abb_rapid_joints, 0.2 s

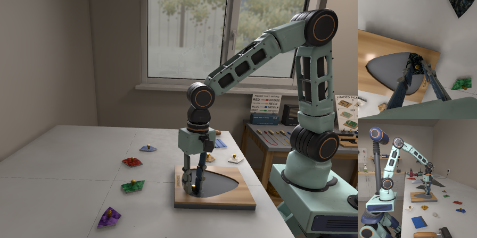R joints -19 12 -9 116 3 52 68, 430 81 46, 0 1 -100, 86 51 1, 30. Torso joints 295. Base. Camera 502 670 450, -3 -95 -31, -100 1 4
MoveAbsJ [-18.8,12.5,-8.6,115.6,2.9,51.9,67.9], vmax, fine, tool0;
g_MoveTo 29.9;
Set_torso [295.0];
Set_base [0.0,0.0,0.0];

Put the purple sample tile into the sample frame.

MoveAbsJ [-18.8,11.8,-8.6,115.0,2.7,53.1,67.7], vmax, fine, tool0;
Set_base [-0.2,-0.1,0.0];
